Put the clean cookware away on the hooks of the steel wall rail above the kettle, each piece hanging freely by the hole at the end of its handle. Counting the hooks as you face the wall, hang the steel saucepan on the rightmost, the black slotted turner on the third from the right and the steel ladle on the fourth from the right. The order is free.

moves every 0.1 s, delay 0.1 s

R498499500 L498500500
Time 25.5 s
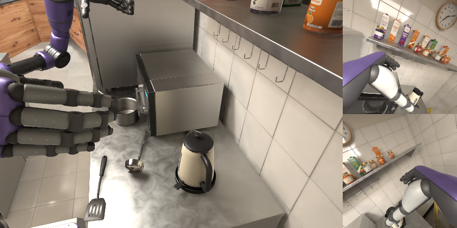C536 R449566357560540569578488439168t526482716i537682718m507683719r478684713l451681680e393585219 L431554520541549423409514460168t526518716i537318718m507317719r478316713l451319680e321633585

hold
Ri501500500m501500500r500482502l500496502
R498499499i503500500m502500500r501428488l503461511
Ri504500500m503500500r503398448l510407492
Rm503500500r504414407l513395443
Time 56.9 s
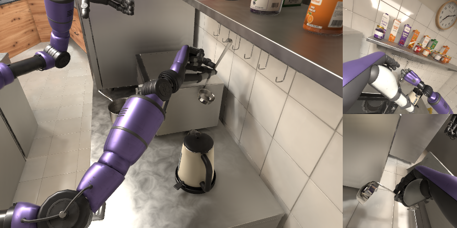C536 R544611487593517533473470591000t527569718i542592720m511593719r482575598l461573589e429638330 L431554520541549423409514460168t526518716i537318718m507317719r478316713l451319680e320633585

hold
hold
hold
hold
R496500500
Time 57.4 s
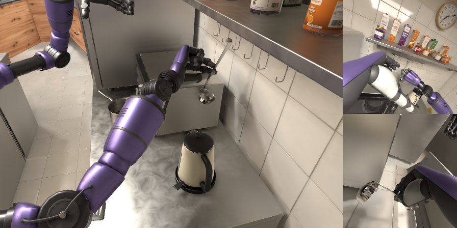C536 R544611487593516533473470591000t527569718i542592720m511593719r482575598l461573589e429639330 L431554520541549423409514460168t526518716i537318718m507317719r478316713l451319680e320633585

R496500500500500500500
hold
hold
R499501501500501499500
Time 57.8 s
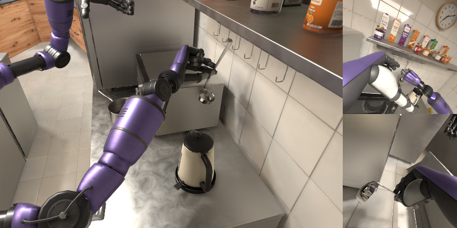C536 R544611487593516533473470591000t527569718i542592720m511593719r482575598l461573589e429639330 L431554520541549423409514460168t526518716i537318718m507317719r478316713l451319680e320633585

R503503502499502498500
R505505502499503498500
R506503501499503498500
R505503501499503498500
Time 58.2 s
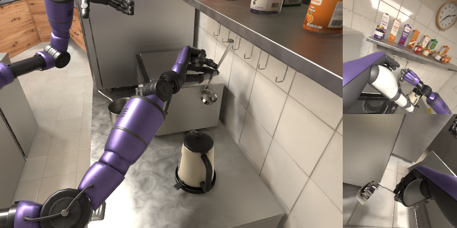C536 R547613488594515530475472593000t527569718i542592720m511593719r482575598l461573589e428641333 L431554520541549423409514460168t526518716i537318718m507317719r478316713l451319680e320633585

R505502501499503498500
R504503502499503498500
R504503501500503498500
R503504502500502498500
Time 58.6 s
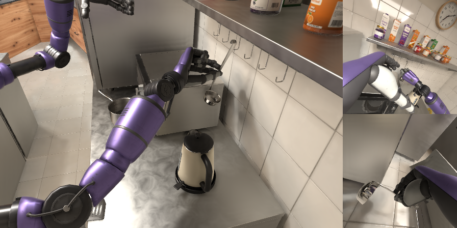C536 R551613488596513526478473594000t527569718i542592720m511593719r482575598l461573589e427642338 L431554520541549423409514460168t526518716i537318718m507317719r478316713l451319680e320633585

R503504502500501498500
R503503502500501498500
R502504502500501498500
R501503503501501498500e496494514
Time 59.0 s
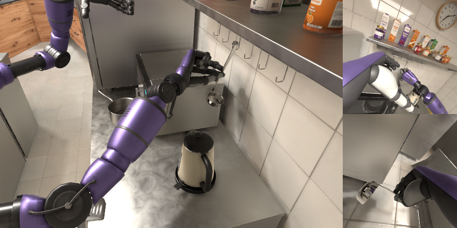C536 R553615488597511524480474594000t527569718i542592720m511593719r482575598l461573589e425644341 L431554520541549423409514460168t526518716i537318718m507317719r478316713l451319680e320633585

R502503502501501498500e497491513
R501502501
hold
hold
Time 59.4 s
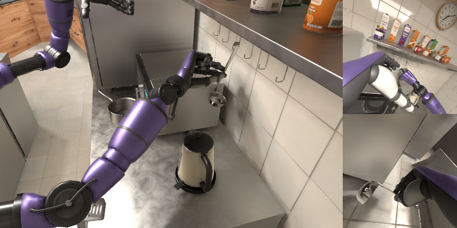C536 R556616489597508522480473594000t527569718i542592720m511593719r482575598l461573589e424645343 L431554520541549423409514460168t526518716i537318718m507317719r478316713l451319680e320633585

hold
R497501501
R498503501
R498504501500500499500
R498505501e497495510
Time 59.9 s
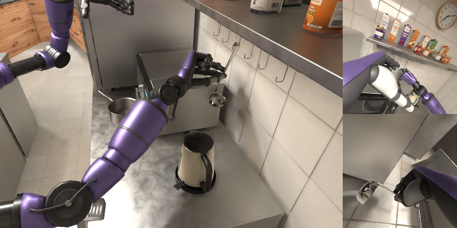C536 R556617489597508523480473594000t527569718i542592720m511593719r482575598l461573589e424645343 L431554520541549423409514460168t526518716i537318718m507317719r478316713l451319680e320633585

R497506502500500499500e497495510
R498506501500500498500
R498506501
R498506501501500499500
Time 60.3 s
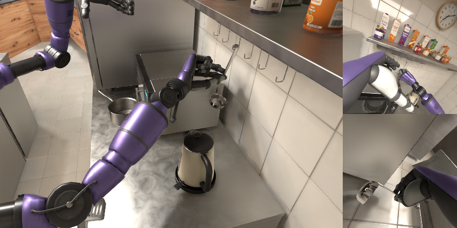C536 R556619490597506522480474594000t527569718i542592720m511593719r482575598l461573589e424647344 L431554520541549423409514460168t526518716i537318718m507317719r478316713l451319680e321633585

R498504502501499498500
R498505502
R499504500500500498500
R498503500
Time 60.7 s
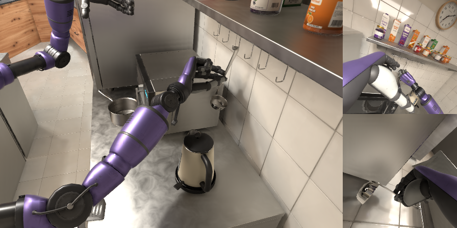C536 R557622490597504523479473594000t527569718i542592720m511593719r482575598l461573589e423650345 L431554520541549423409514460168t526518716i537318718m507317719r478316713l451319680e320633585

R498501500500501499500
hold
hold
Rt504519493i496488495m499493496
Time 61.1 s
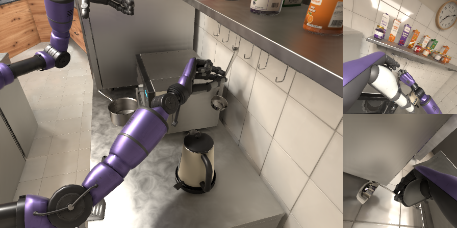C536 R557622490597503523479472594000t527569718i542592720m511593719r482575598l461573589e422653346 L431554520541549423409514460168t526518716i537318718m507317719r478316713l451319680e321633585

Rt501507498i499496499m500498499
Rt500499500i500501500m500501500l500500501
Rt500498500i500502500m500502500l500500501
Rt500497500i500505500m500503500l501500500
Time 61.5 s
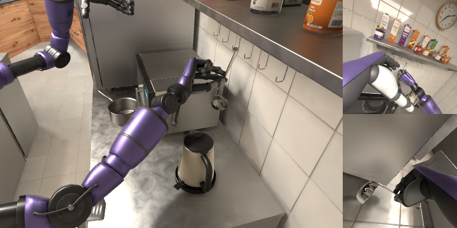C536 R557622490597503523479472594000t527567718i542593720m511594719r482575598l461573589e421653347 L431554520541549423409514460168t526518716i537318718m507317719r478316713l451319680e320633585

Rt500497500i500505500m500504500l501500500
R497500500t500489500i500515501m500512500r500499503l502497506
Rt500485499i499515500m500516500r500496511l501499506
Rt500489500i500513500r500498508l501498506
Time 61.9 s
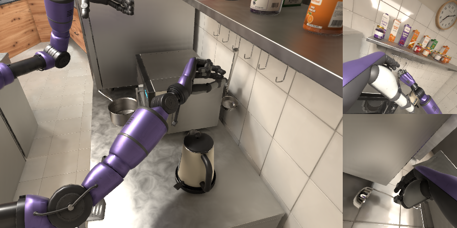C536 R557622490597503523479472594011t526563718i542600720m511600719r482575599l461572590e421653347 L431554520541549423409514460168t526518716i537318718m507317719r478316713l451319680e320633585

Ri500506499r500499504l502496506
Rr501497506l502496506
Rl501499507
Rr500498505
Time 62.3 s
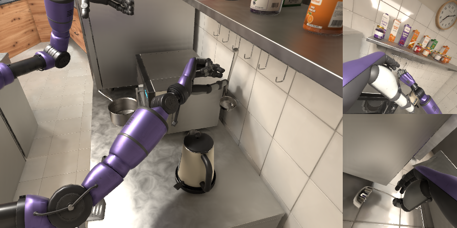C536 R557622490597503523479472594035t526551718i542613719m511613719r483570610l463567600e421653347 L431554520541549423409514460168t526518716i537318718m507317719r478316713l451319680e320633585

Rr499501503
hold
Rr500501502
R494499499
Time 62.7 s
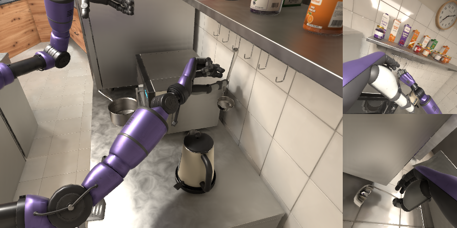C536 R557622490597503523479472594035t526551718i542613719m511613719r482570614l462569604e421653347 L431554520541549423409514460168t526518716i537318718m507317719r478316713l451319680e320633585

R479497496499500500500
R463494491e493529496
R456487484499498503500
R457483479499496507500
